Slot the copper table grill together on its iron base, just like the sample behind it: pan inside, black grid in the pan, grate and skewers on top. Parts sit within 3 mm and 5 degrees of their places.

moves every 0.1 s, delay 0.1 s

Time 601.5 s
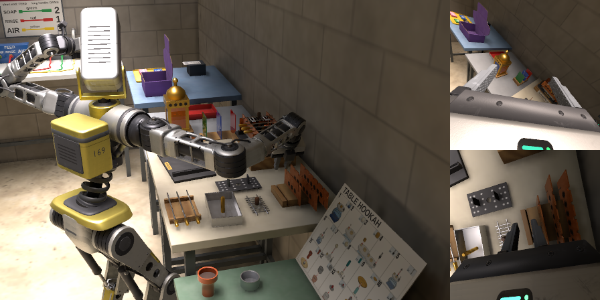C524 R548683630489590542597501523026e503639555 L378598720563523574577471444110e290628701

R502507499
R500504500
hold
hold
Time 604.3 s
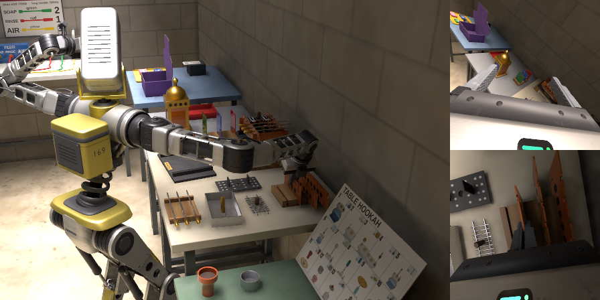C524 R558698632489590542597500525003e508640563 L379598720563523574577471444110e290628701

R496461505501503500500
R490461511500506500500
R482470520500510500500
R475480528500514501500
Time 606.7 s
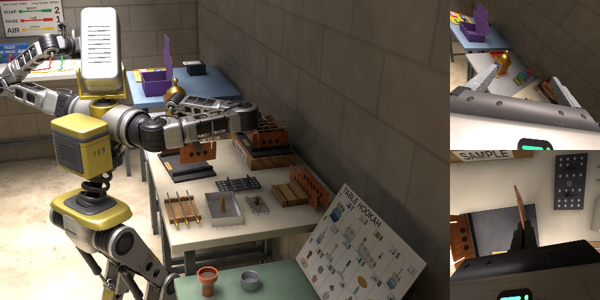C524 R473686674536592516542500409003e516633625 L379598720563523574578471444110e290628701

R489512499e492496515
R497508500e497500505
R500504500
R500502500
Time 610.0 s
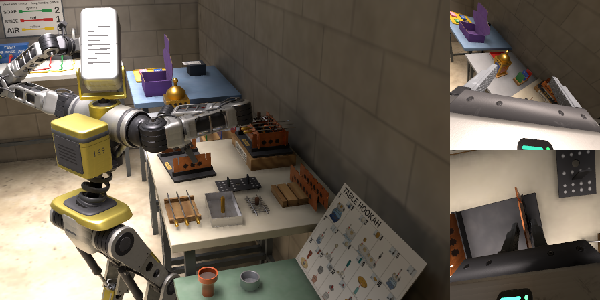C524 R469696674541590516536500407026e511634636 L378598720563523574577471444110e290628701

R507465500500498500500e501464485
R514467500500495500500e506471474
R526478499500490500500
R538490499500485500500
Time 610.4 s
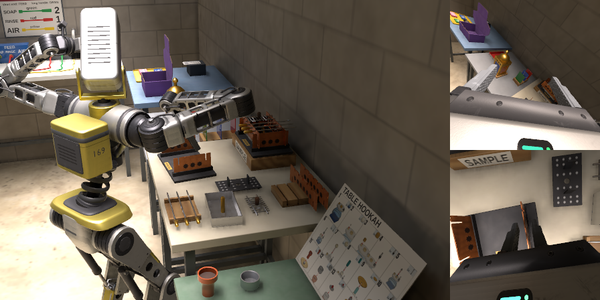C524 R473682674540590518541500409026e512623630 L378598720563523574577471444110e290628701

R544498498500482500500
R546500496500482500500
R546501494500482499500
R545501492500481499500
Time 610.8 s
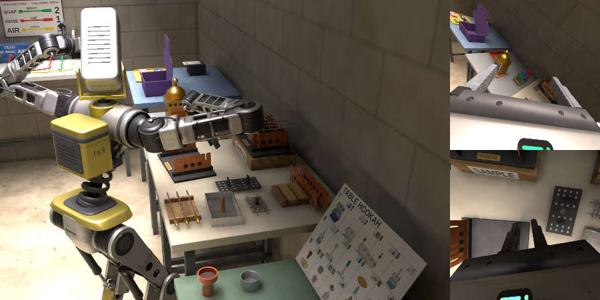C524 R489680673534590527560500420026e518627605 L379598720563523574577471444110e290628701

R543502490500481500500
R542501488501481500500
R541501486501481499500
R541501485500481499500
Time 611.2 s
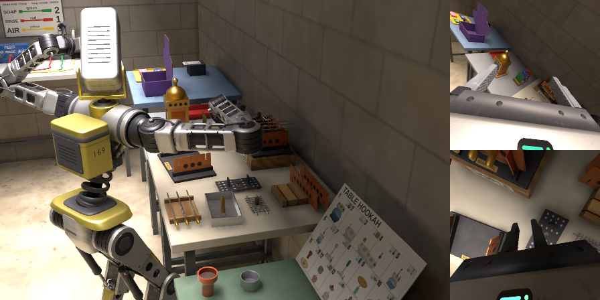C524 R508681669526590535580501440026e516633581 L379598720563523574577471444110e290628701

R540501483500481499500
R539501481501481499500
R537501478500481499500
R537501476500481500500
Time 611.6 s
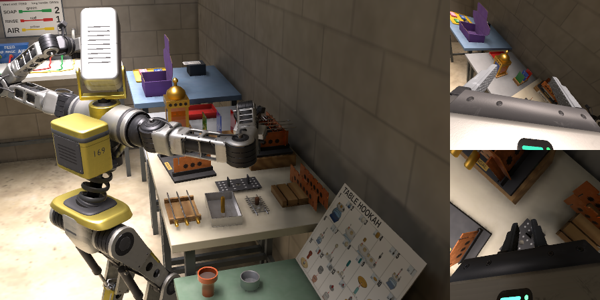C524 R527682660514589542594501467026e510638567 L378598720563523574577471444110e290628701

R536501474500481500500
R535502472500482499500
R533502470500482499500
R533502469500481499500
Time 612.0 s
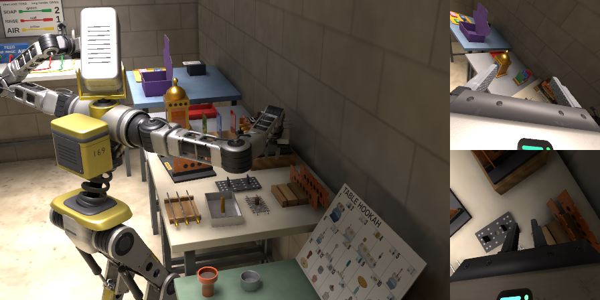C524 R543682649502589545600501494026e507639561 L378598720563523574577471444110e290628701

R531502468500481499500
R528503469500483499500
R522506476500487499500
R514509484500491500500
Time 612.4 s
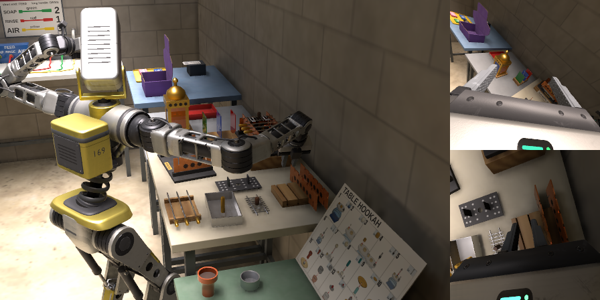C524 R555683635491589544598500519026e507639561 L378598720563523574577471444110e290628701

R507510492
R502508497
R501505500
hold
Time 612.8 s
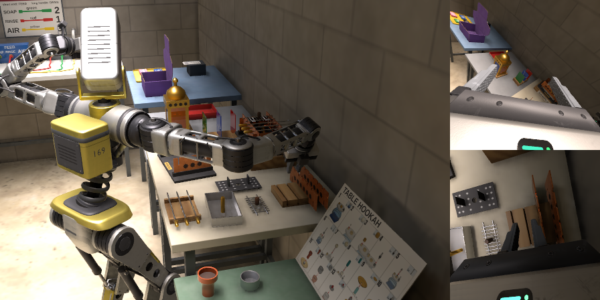C524 R558687632488589544597501525026e508639563 L378598720563523574577471444110e290628701

R500501500
hold
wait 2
R504501501
R509502502500499499500
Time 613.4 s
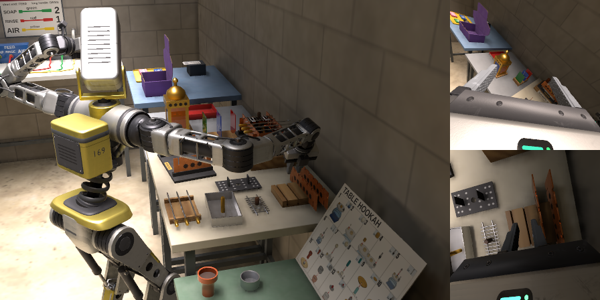C524 R558688632488589544597500525026e508639563 L378598720563523574577471444110e290628701

R517506504
R523510506
R518517505e509498519
R510524502e505499511 Le500500500
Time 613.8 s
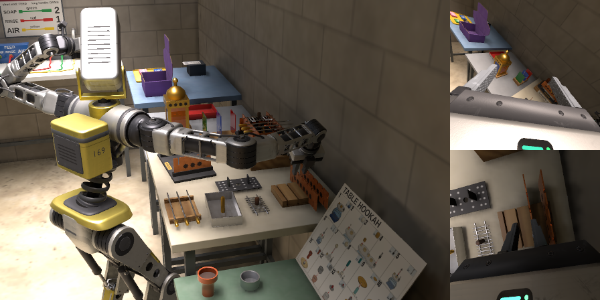C524 R565690634489589544597500526026e512639569 L378598720563523574577471444110e290628701

R503524500
R501520500
R500513500
R500507500
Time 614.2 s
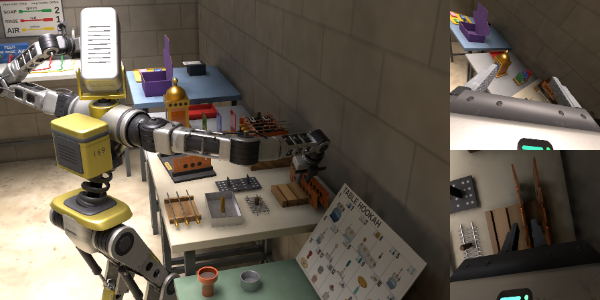C524 R567699634489589544597500526026e513640572 L378598720563523574577471444110e290628701

hold
hold
R500500500500500500474
hold
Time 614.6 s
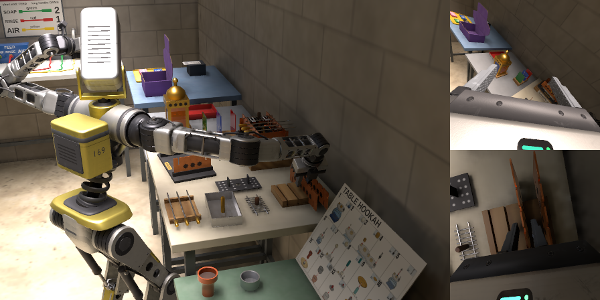C524 R567701634489589544597500526026e513640572 L378598720563523574577471444110e290628701

hold
hold
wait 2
R500498500
R500494500
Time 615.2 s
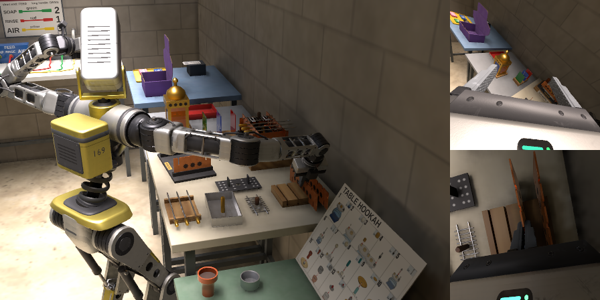C524 R567701634489589544597500526003e513640572 L378598720563523574577471444110e290628701

R500481500
R499468501
R494461504
R488463509
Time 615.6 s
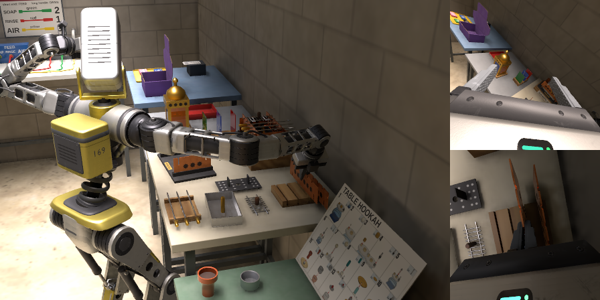C524 R567692635489589543597500525003e513639571 L379598720563523574577471444110e290628701

R477473517500499500500
R466484524
R460491528500499500500
R458494529501498501500
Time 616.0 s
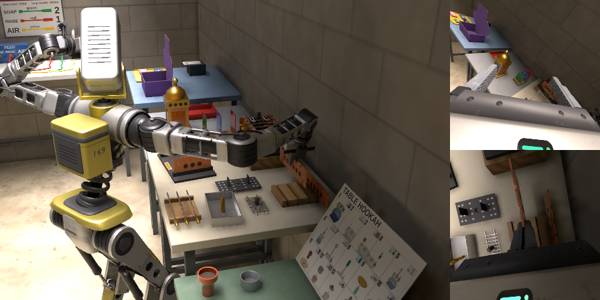C524 R558683641489590543597499526003e511638568 L379598720563523574577471444110e290628701

R457495529
R457495530500498500500
R457494531500498500500
R457495530
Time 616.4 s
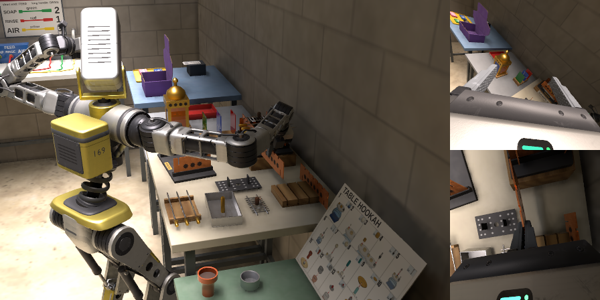C524 R537681656488590543596499529003e511638568 L379598720563523574577471444110e290628701

R457495530500498501500e505493514
R457494530
R457494530500498500500
R457495529
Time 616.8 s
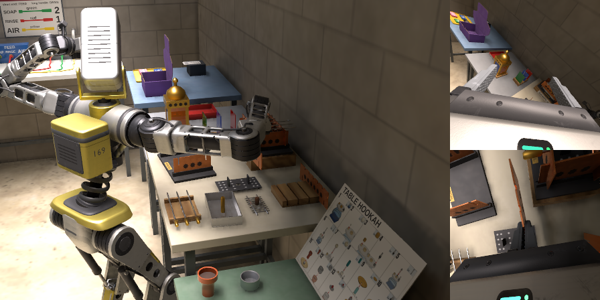C524 R519679669487590542595500530003e514635573 L379598720563523574577471444110e290628701

R457495530501498500500
R457494530e507488531
R457495529
R458494529500498500500
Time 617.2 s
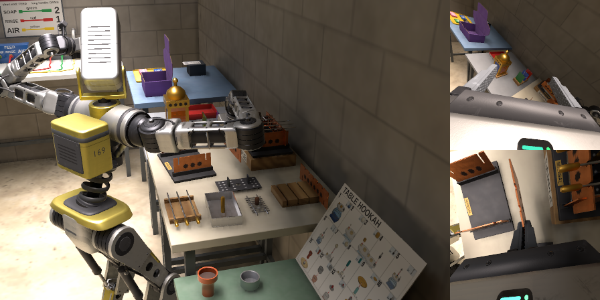C524 R500677682486589542595500532003e517632585 L379598720563523574577471444110e290628701

R457495530
R458495530500498501500
R459496528
R462496526501499500500e494488541
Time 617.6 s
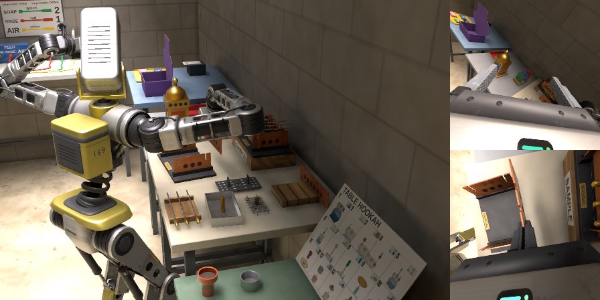C524 R484676693485590542594500534003e518627603 L379598720563523574577471444110e290628701

R471501520
R482505513500499500500
R491507506
R497506502
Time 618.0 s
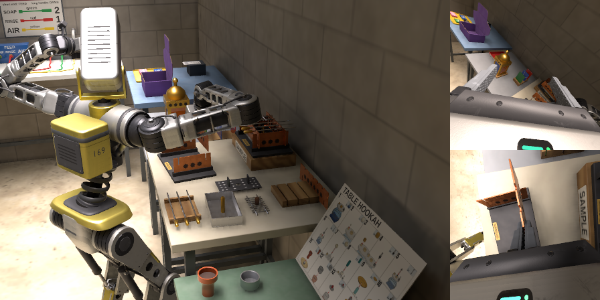C524 R471677702484590542593500536003e516624617 L378598720563523574577471444110e290628701

R500504500
hold
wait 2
R500499499
R500500499501500500500
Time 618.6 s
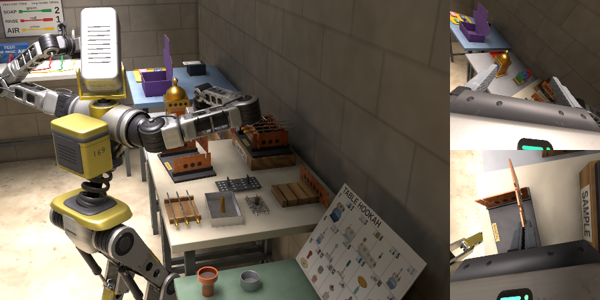C524 R471679703484590542593500536003e516625618 L379598720563523574577471444110e290628701

R500503499
R500506500
R500508500
R499510499
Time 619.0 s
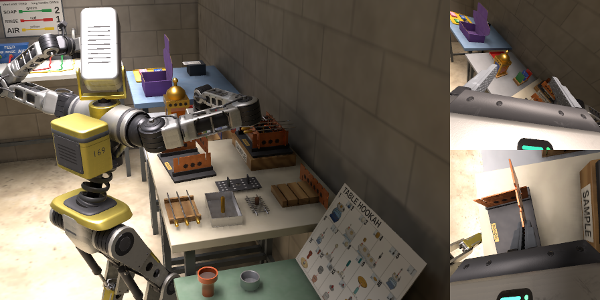C524 R471681703484589542593500536003e517626617 L379598720563523574577471444110e290628701

R499513499
R500517500
R500519500
R500519500
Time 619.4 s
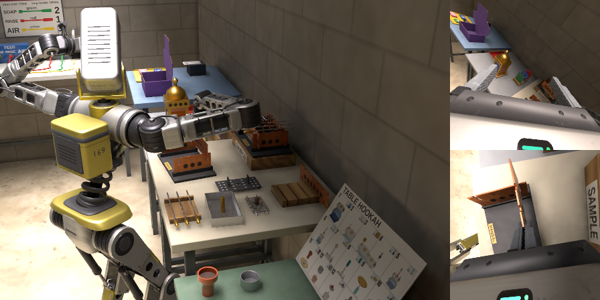C524 R471687702484589542593500536003e517629618 L378598720563523574577471444110e290628701

R500516499
R500512499
R500506500e500501501
R500502500e500498500
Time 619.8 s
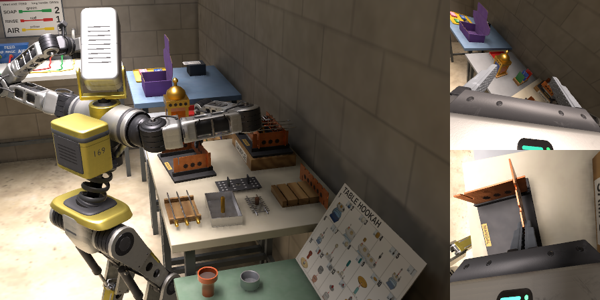C524 R471694702484589542593500536003e517633619 L379598720563523574577471444110e290628701

R500500500e500499500
Re501500498
hold
hold
R500501500500500500523
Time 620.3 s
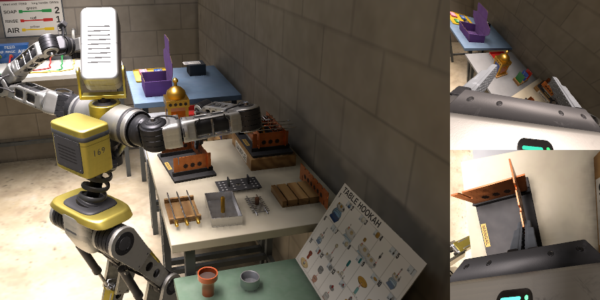C524 R471695702484589542593500536003e517632619 L378598720563523574577471444110e290628701

hold
hold
hold
hold
R500497500
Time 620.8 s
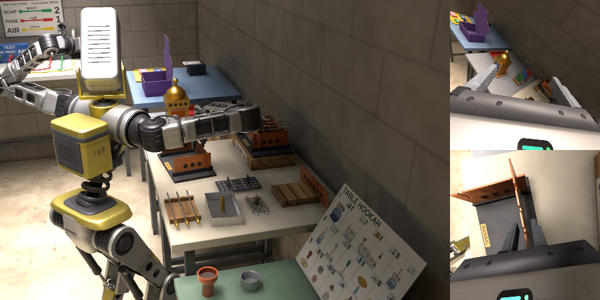C524 R471695703484589542593500536026e517632619 L378598720563523574577471444110e290628701

R500489500
R500476500
R503468498
R508465494
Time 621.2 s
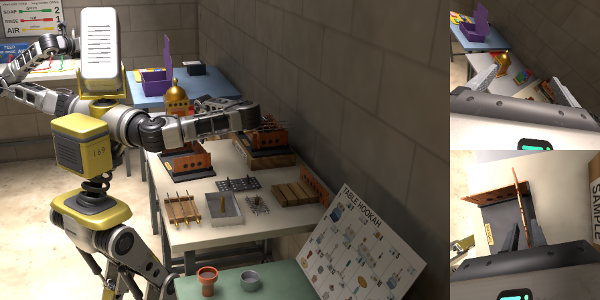C524 R471688702484589542593500536026e517630618 L378598720563523574577471444110e290628701

R518472488
R529485480500501500500e504497466
R537495474e504503457
R541500471501501500500e502509454
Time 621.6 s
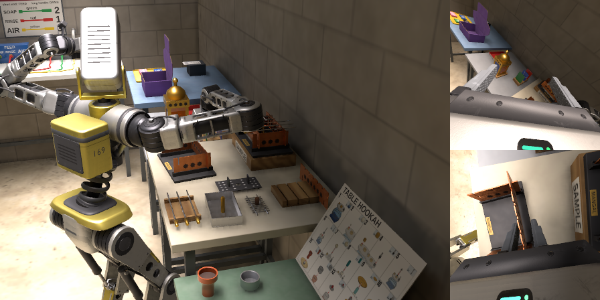C524 R478679697484589543594500535026e518627609 L378598720563523574577471444110e290628701

R543502470500502500500e500511454
R543503470500502500500e497511458
R543503471e494509462
R543504470500501500500
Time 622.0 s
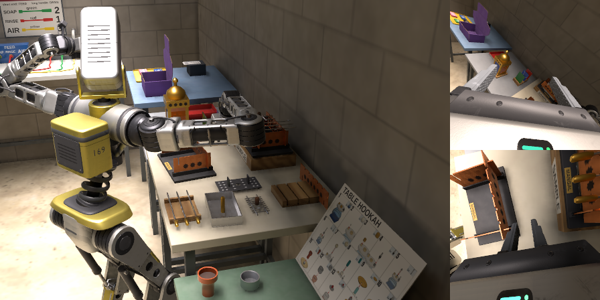C524 R499679683485589544594499533026e518631589 L378598720563523574577471444110e290628702

R543502470500502500500
R543502470
R543503471500502500500
R543503471
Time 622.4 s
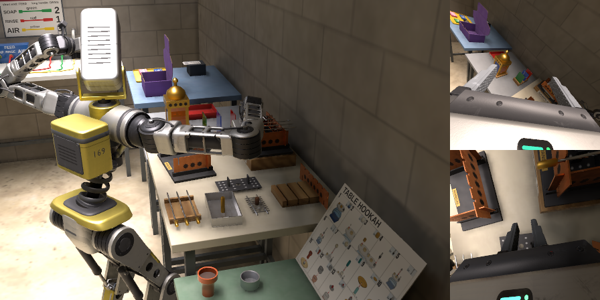C524 R517680670486588544595500531026e514635575 L378598720563523574577471444110e290628700

R543503470500502500500
R543503470
R543503470
R543503470500502500500
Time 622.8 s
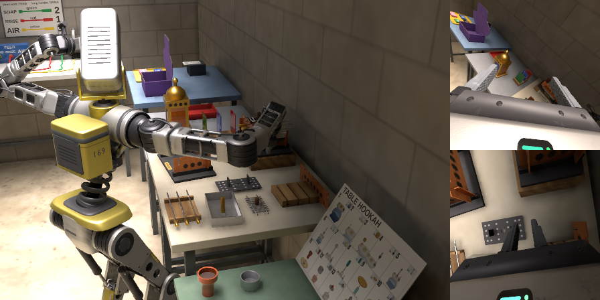C524 R536681657486588545596500529026e511638568 L378598720563523574577471444110e290628700

R543503470
R543502470
R542503471499502499500
R541504473e504496509
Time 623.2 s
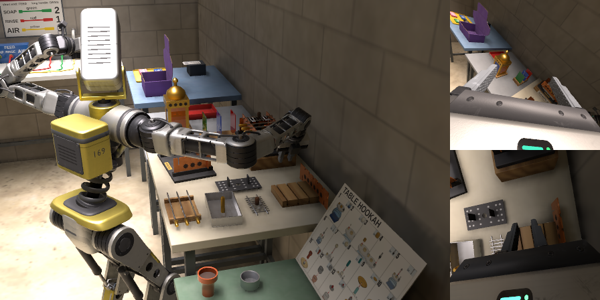C524 R554682644487588546596500527026e511638567 L378598720563523574577471444110e290628700

R534506477500501500500e505496511
R524508484500501500500e504498509
R514510490
R506509496
